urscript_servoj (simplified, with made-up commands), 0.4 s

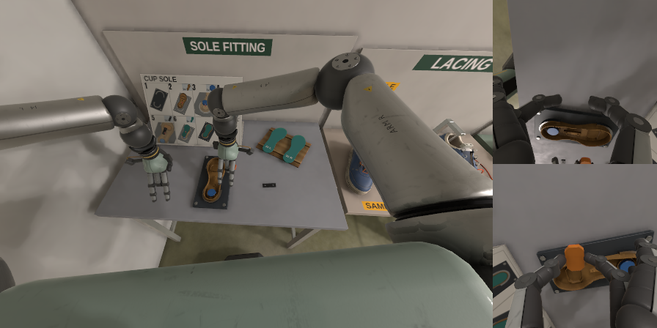R joints 97 2 -113 81 -69 10 5, 529 25 75, -1 0 -100, -96 27 1, 26, tips 0 -23 145, 23 91 137, 0 21 147, -23 91 137. L joints 100 50 -115 108 -72 1 -34, 491 277 83, -1 0 -100, 100 -3 -1, 37, tips 0 29 129, 23 -103 129, 0 -26 130, -23 -101 131. Torso joints 777. Base. Camera 128 -5 653, 57 -5 -82, -9 -100 0
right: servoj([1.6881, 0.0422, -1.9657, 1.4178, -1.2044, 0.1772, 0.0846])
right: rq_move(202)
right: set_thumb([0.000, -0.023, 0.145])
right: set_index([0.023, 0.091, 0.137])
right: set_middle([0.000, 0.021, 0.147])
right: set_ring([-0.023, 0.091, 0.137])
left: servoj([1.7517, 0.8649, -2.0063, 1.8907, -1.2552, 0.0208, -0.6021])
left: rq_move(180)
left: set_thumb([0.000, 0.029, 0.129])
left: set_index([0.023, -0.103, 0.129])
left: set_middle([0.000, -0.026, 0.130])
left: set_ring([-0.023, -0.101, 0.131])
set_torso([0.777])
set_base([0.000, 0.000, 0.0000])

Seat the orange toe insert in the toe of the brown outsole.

right: servoj([1.6546, -0.1915, -2.0168, 1.0811, -1.1846, 0.2813, -0.1117])
right: rq_move(231)
right: set_thumb([0.000, -0.019, 0.144])
right: set_index([0.023, 0.092, 0.137])
right: set_middle([0.000, 0.014, 0.145])
right: set_ring([-0.023, 0.092, 0.137])
left: servoj([1.7516, 0.8618, -2.0055, 1.8914, -1.2561, 0.0209, -0.5985])
left: set_thumb([0.000, 0.028, 0.128])
left: set_index([0.023, -0.102, 0.128])
left: set_ring([-0.023, -0.103, 0.128])
set_base([0.000, 0.000, 0.0001])
